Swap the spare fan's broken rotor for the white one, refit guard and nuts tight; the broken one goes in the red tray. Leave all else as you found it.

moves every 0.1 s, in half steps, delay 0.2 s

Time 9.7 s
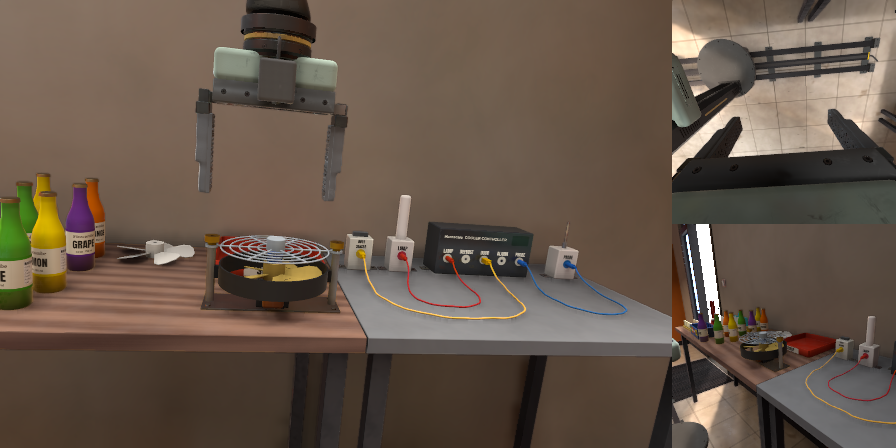C510 R484514366500600500599500516110e397431363

hold
B500496500
B500485500
B500471500
B500458500
B500449500
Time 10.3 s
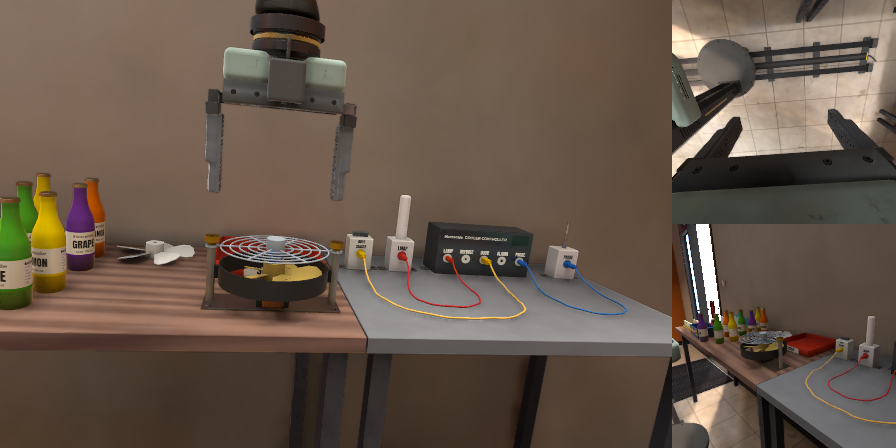C510 R490514367500600500599500516110e403431364

B500444500
B500442500
B500444500
B500450500
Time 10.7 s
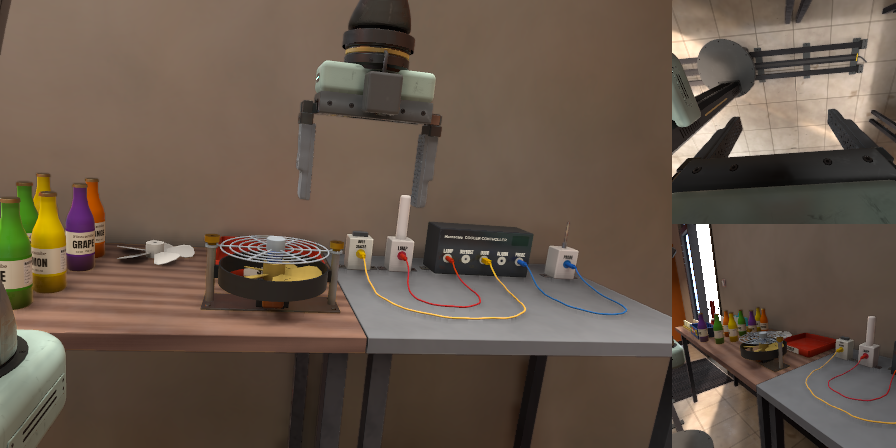C510 R514514371500600500599500516110e427431367

B500459500
B500471500
B500485500
hold
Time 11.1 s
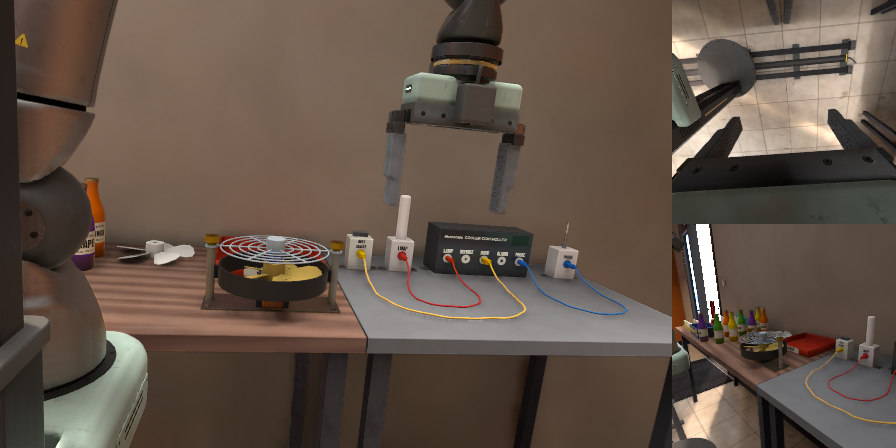C510 R534514374500600500599500516110e446431370

hold
hold
hold
hold
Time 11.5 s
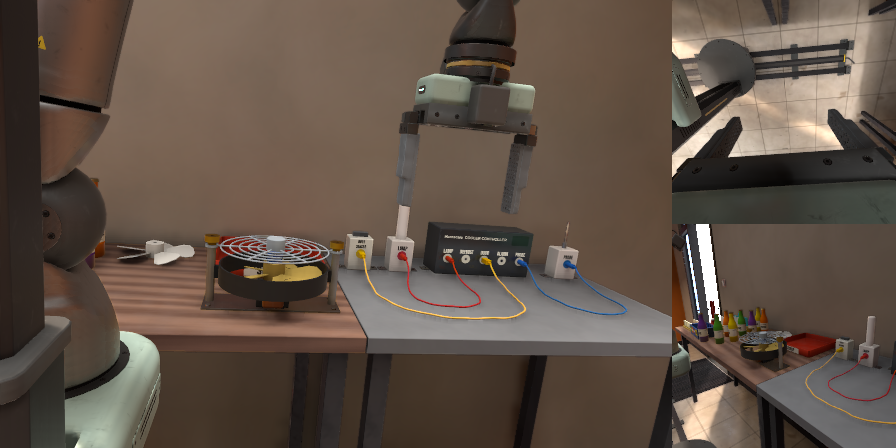C510 R534514374500600500599500516110e447431370

R496500515500516500500
R491500534500538500500
R485500556500560500500
R481500572500580500500
R479500583500590500500
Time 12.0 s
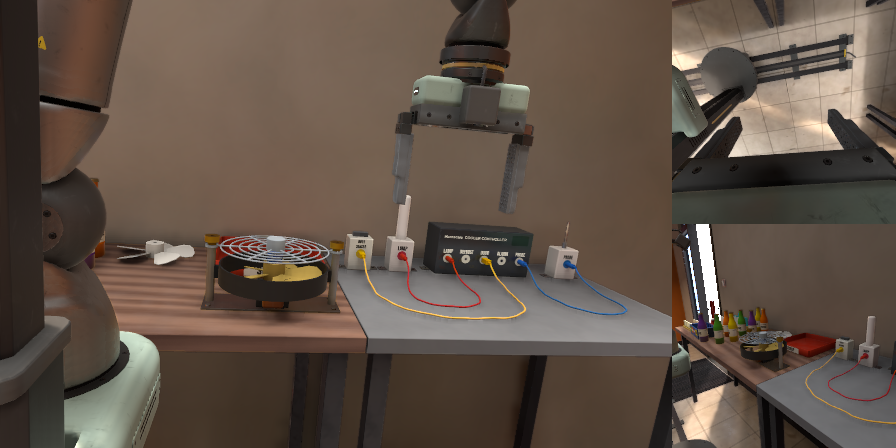C510 R533514379500600500600500495110e445431371

R476500585500594500500
R477500582500594500500
R480500577500586500500
R486500558501566502500
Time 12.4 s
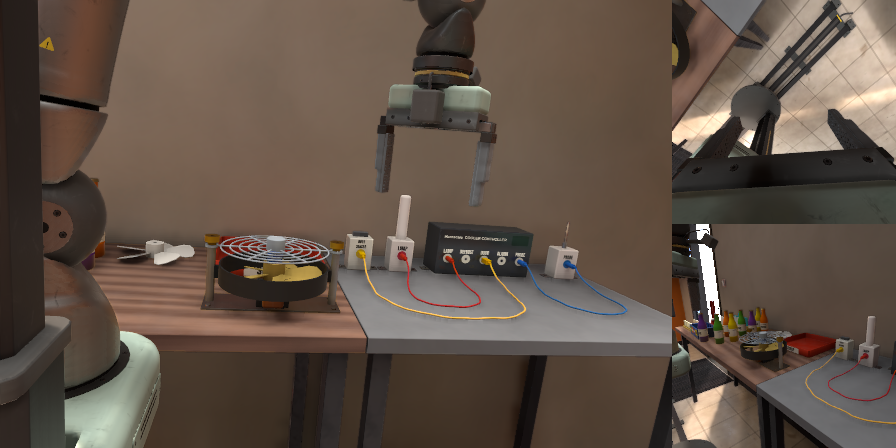C510 R528514397500600499574499433110e444431374

R490500537503542500500
R495500516502522499500
hold
R500500500
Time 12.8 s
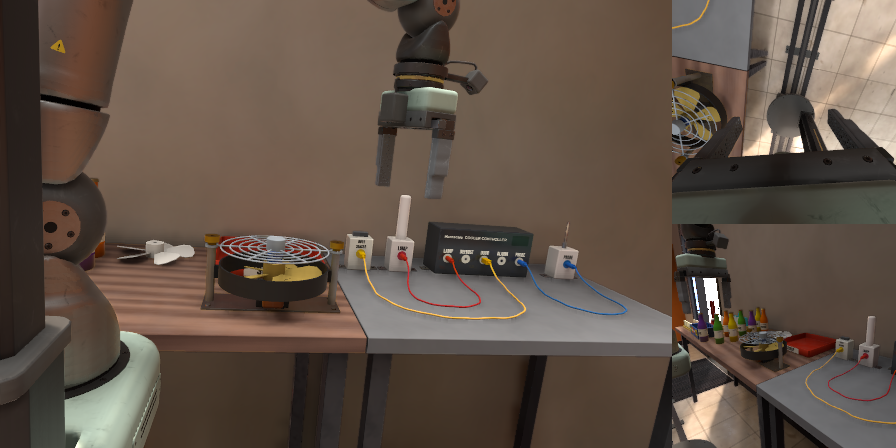C510 R525514409500600500538500408110e444431376

hold
R500500503500502500500
R496506515500518500500
R490514533500536500500
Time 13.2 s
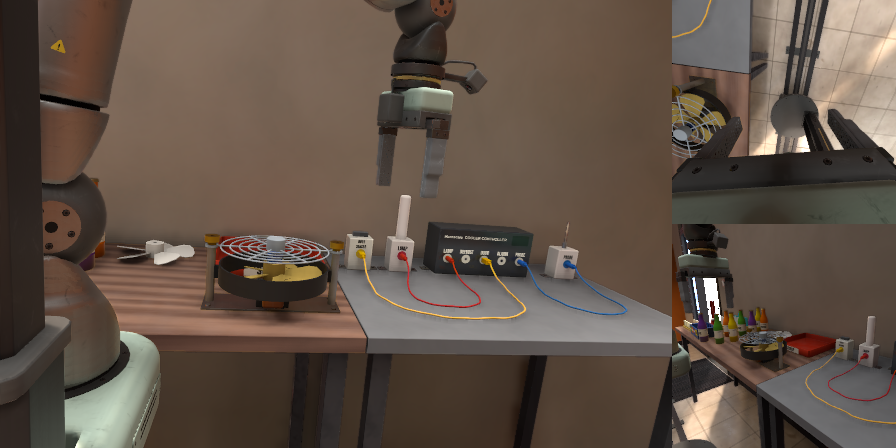C510 R525514409500600500537500407110e444431376

R482522553500562500500
R479528568500584500460
R477530580500594500460
R477532582500598500460
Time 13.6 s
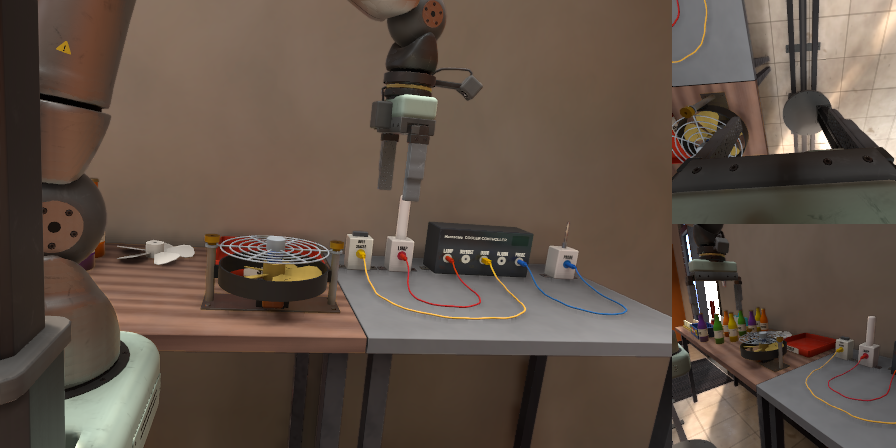C510 R522517416500600500509500400110e445431378

R474532582500600500472
R474532582500602500500
R475532584502602499500
R475534584502602499500
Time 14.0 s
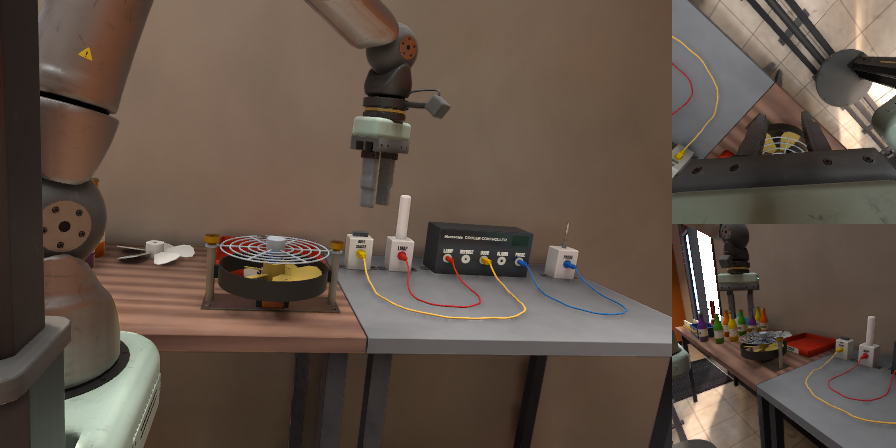C510 R516525436500600499432499427042e448434389

R475532584502602499500e507518550
R475532584502600499500
R476532578500596500500
R475528574500590500500
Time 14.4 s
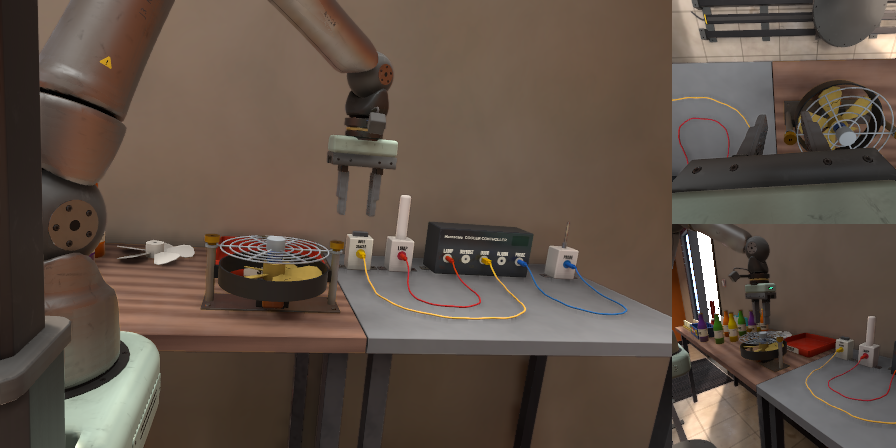C510 R511532455500600500400500497042e449438401

R482520556502568499500
R489514536502544499500
R495508516500522500500
hold
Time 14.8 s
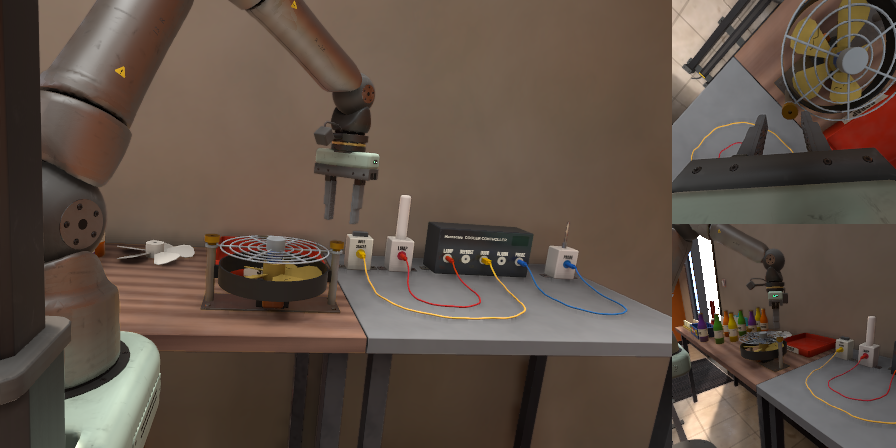C510 R506538469500600500415500553042e447443412

hold
hold
hold
R501520502
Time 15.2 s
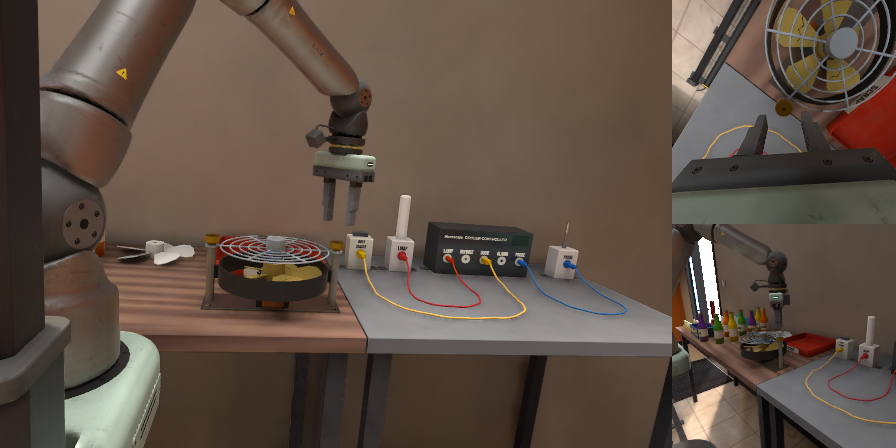C510 R505539471500600500419500558042e447443412

R501540502
R501546502501502502500
R501540502
R500530500500500500500
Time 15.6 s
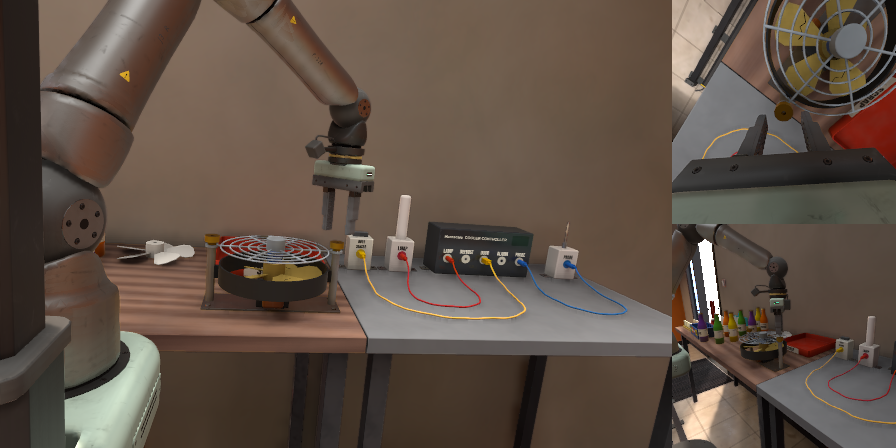C510 R506545471500600500419500558042e449445415

R500520500
R500512500
R500508500
R500504500
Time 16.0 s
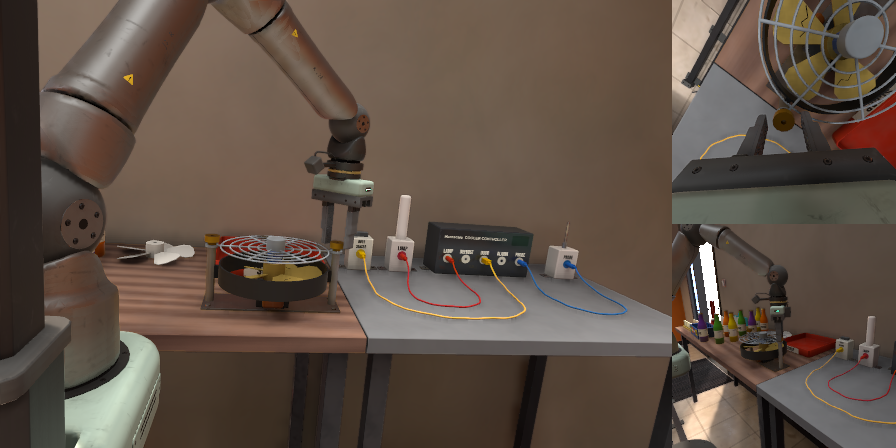C510 R506551471500600500419500559042e449447417

hold
R500500500500500500460
R500498500500500500460
R500500500500500500460
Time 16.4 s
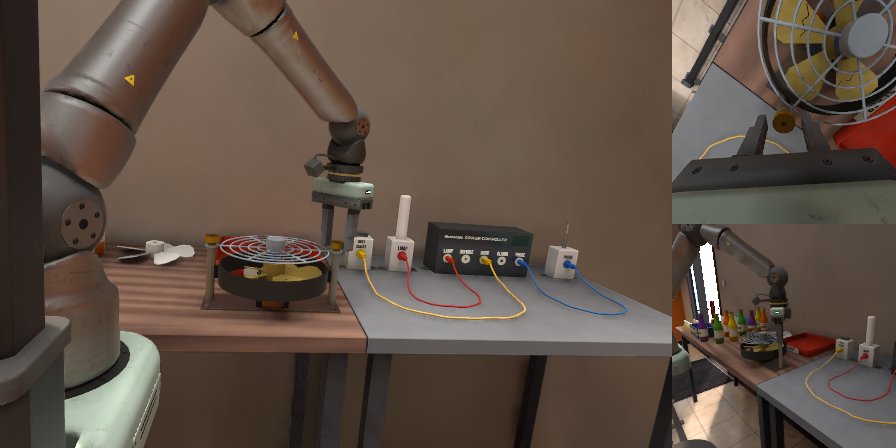C510 R506551471500600500419500558040e450447417

hold
R500500500500492500500
R500500500500454500500
R500500500502414499500
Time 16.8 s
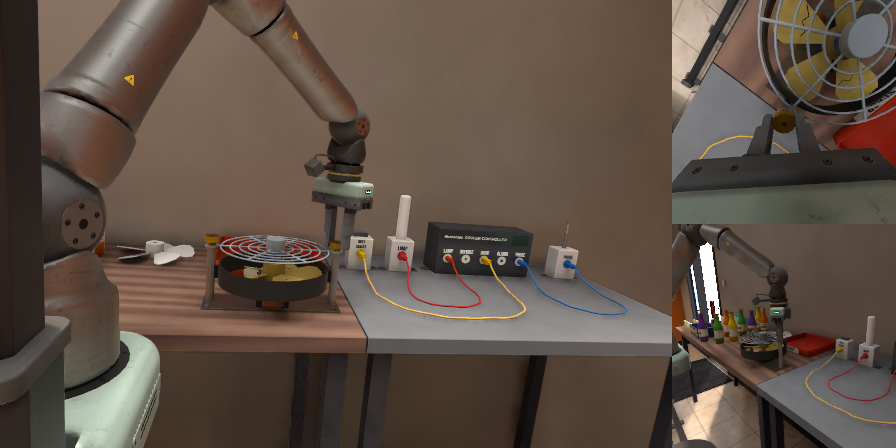C510 R506551471500600500417500556027e450447417

R500500500502396499500e526494478
R500500500500392500500
R500500500500392500500
R500500500500392500500
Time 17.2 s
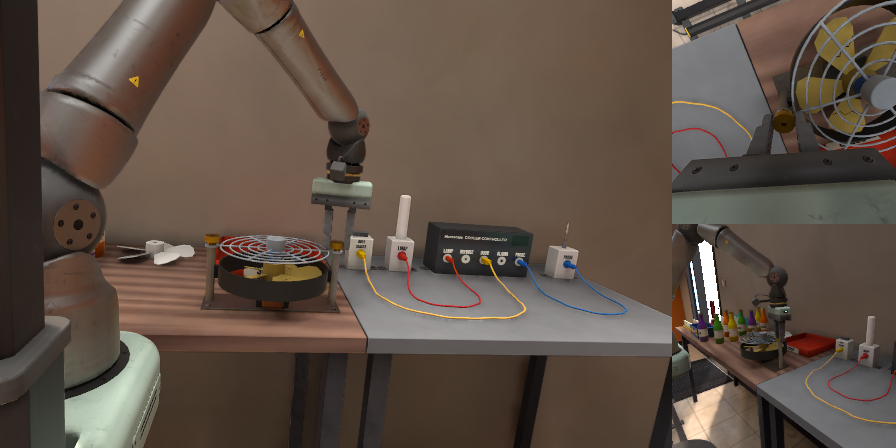C510 R506551471500600500401500486027e454446413

R500500500500392500500
R500500500500392500500
R501500502500394500500
R501500502500392500500e526500481
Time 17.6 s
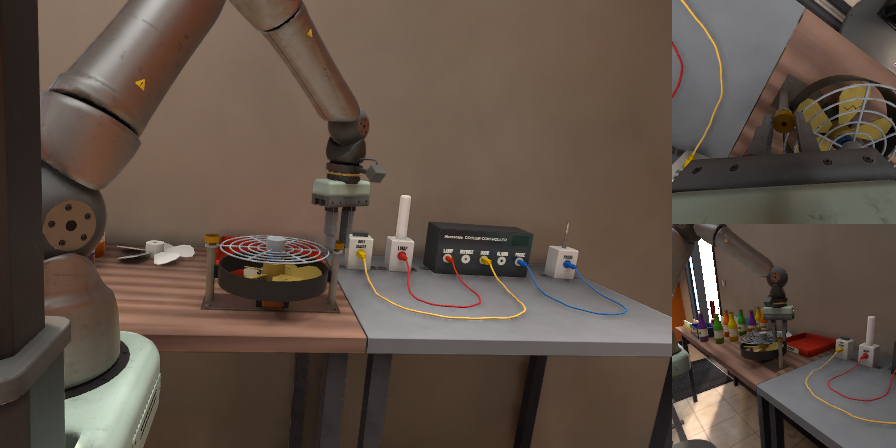C510 R506551471500600500444500417027e458445410

R501500502500392500500
R501500502501394502500
R501500502500392500500
R501500502500392500500
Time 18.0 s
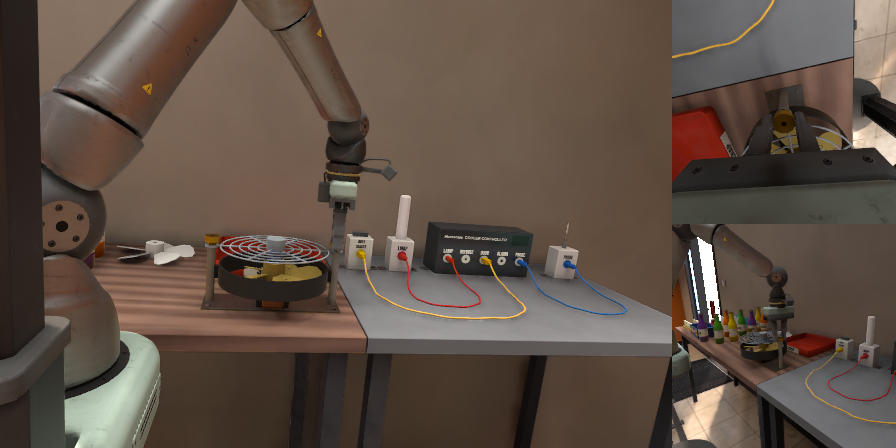C510 R506551471500600500523500403027e463445406

R501500502500394500500
R501500502500392500500
R501500502500392500500e528506481
R501500502501392502500
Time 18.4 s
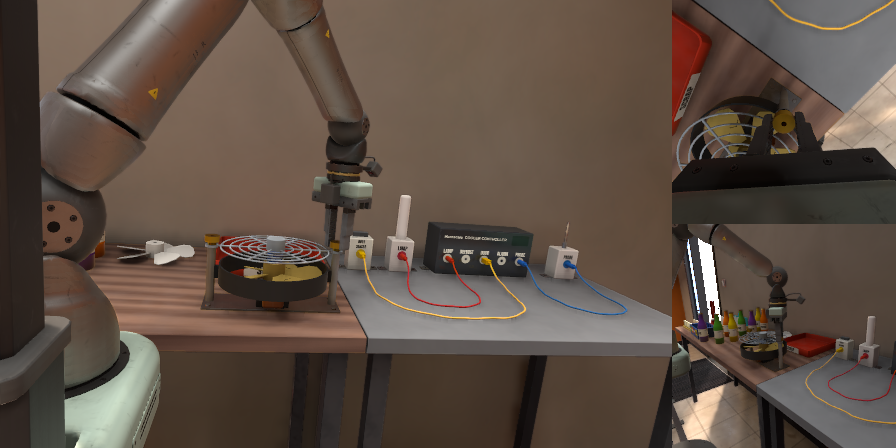C510 R506551471500600500588500452027e468446403

R501500502501394502500
R501500502500394500500
R500500503500392500500
R500500503501392502500
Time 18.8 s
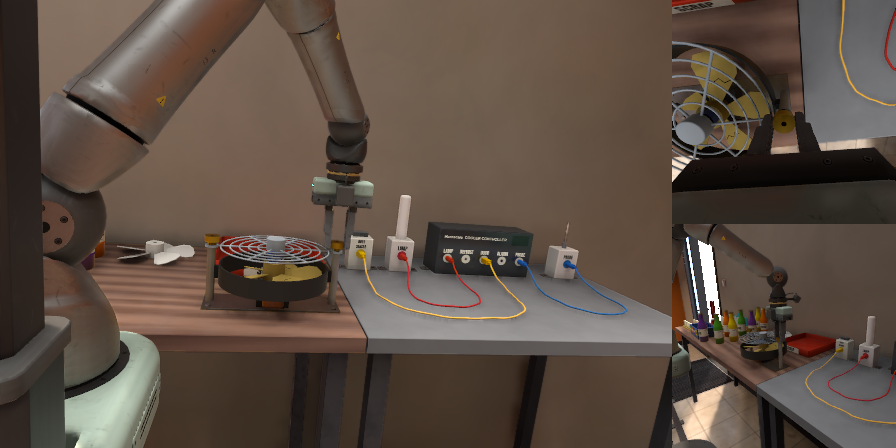C510 R506551471500600500597500522027e472447400

R500500503501392502500e532512479
R500500503500392500500
R500500503500394500500
R500500503501394502500
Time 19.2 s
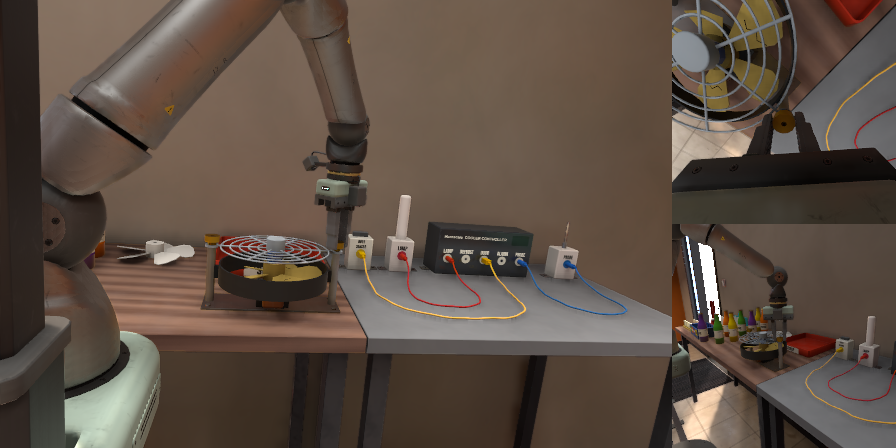C510 R506551471500600500539500592027e480450395

R498500501501392502500e536520478
R500500500500394500500
R500500500500408500500
R500500500500428500500
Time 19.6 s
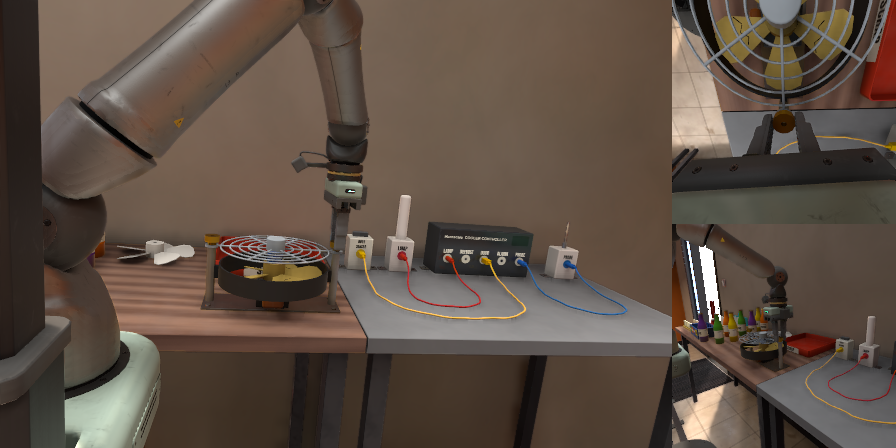C510 R506551471500600500459500591027e487454391

R500500500500460500500
hold
hold
R500500500500516500510
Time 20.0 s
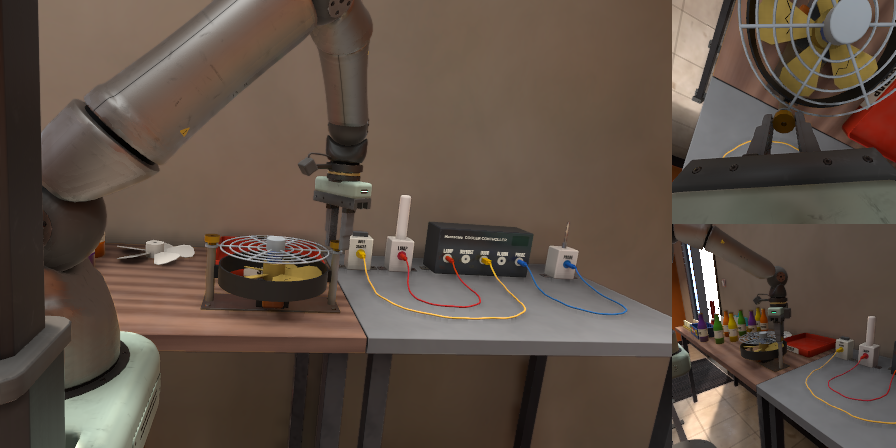C510 R506551471500600500431500572027e489455390

R500500500500536500508
R500500500500566500500
R500500500500592500500
R498500501500602500500e474484515
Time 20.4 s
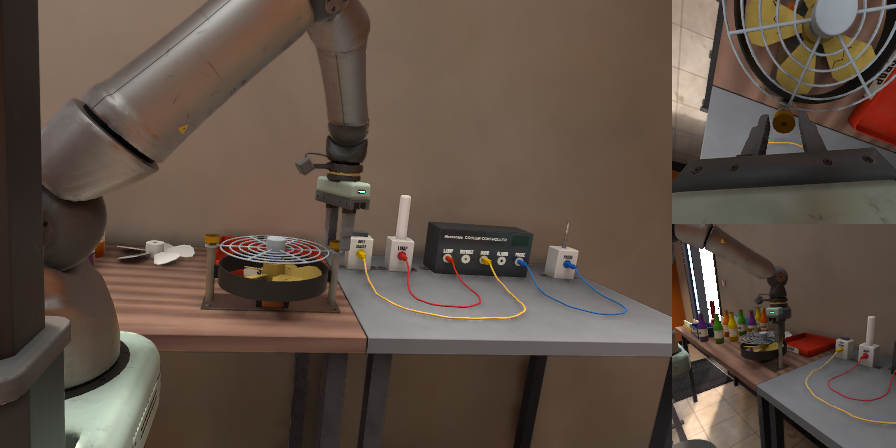C510 R506551471500600500454500589035e487454391

R500498500500606500500
R500500500500606500500
R498500501500604500500
R500500500500604500500
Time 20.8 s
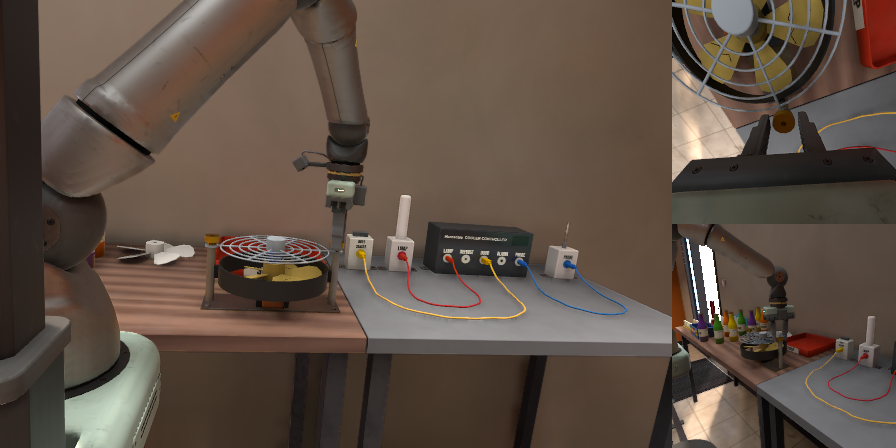C510 R506551471500600500533500594035e480450395

R502500499500604500500
R500500500500604500500e480492513
R500500500500606500500
R500500500500606500500
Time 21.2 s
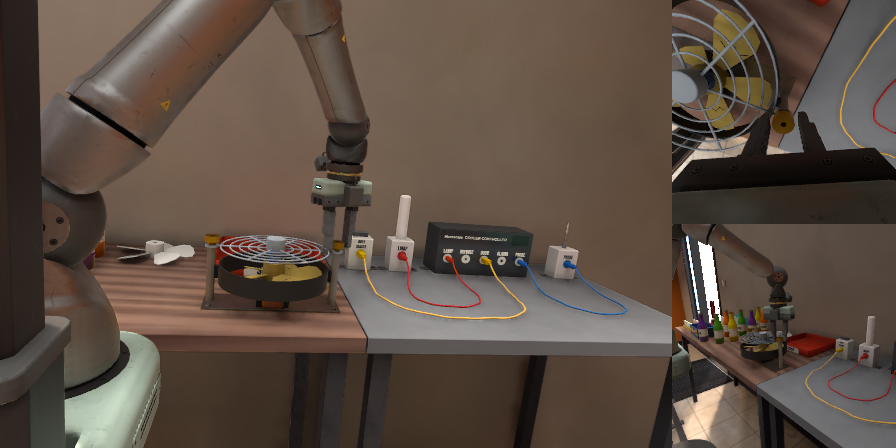C510 R506551471500600500591500542035e474448399

R498500501500604500500
R500498500500604500500
R500500500498604501500
R500500500500604500500
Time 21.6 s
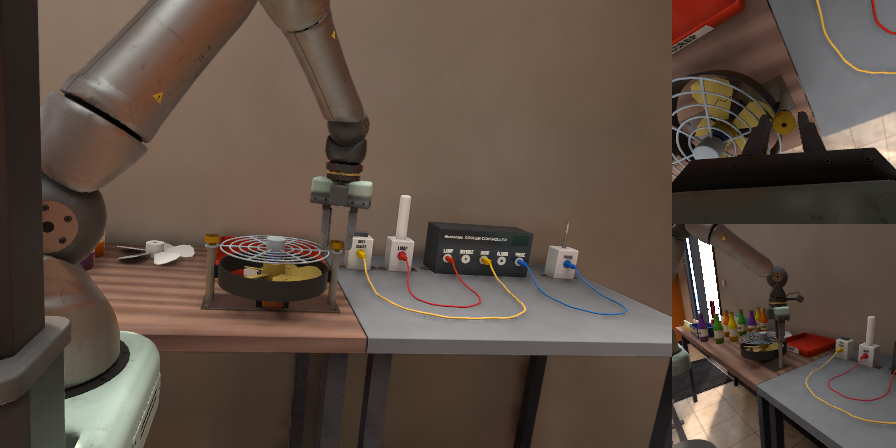C510 R506551471500600500593500462035e468446402

R500500500500604500500e483498510
R499500498500604500500
R502500499500606500500
R500498500500606500500
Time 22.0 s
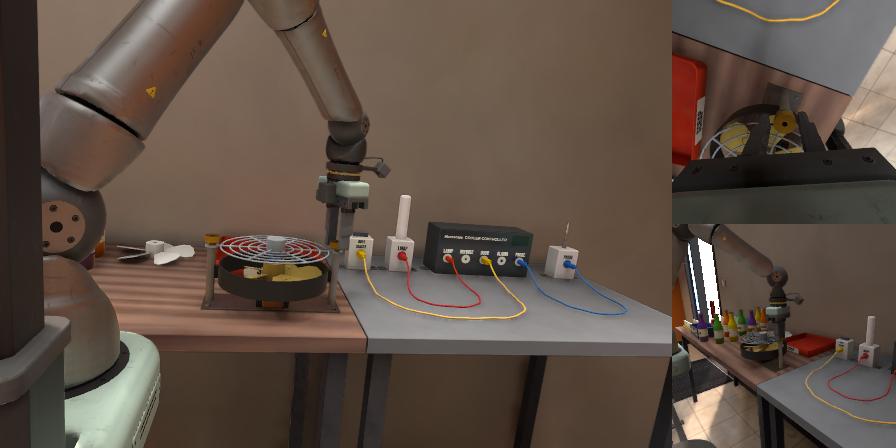C510 R506551471500600500536500407035e464446406

R500500500500604500500
R500502500500604500500
R500500500500604500500e484500512
R500500500500604500500
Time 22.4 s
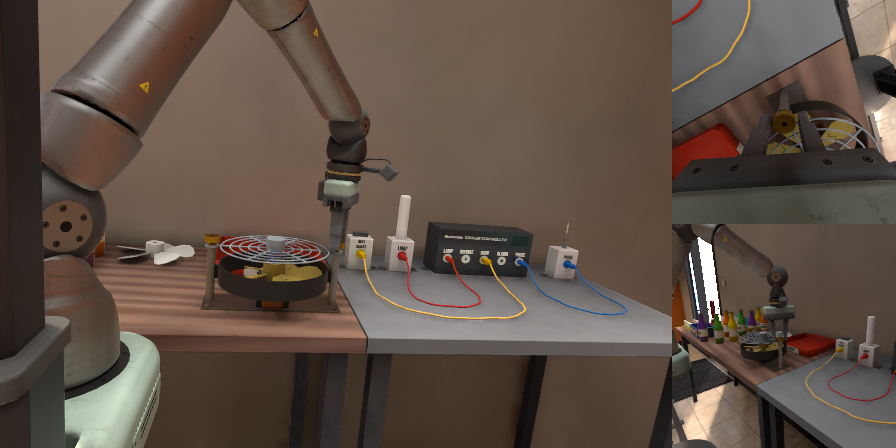C510 R506551471500600500457500410035e459445409

R500500500500604500500
R498500501500606500500
R500500500500606500500
R500500500500604500500
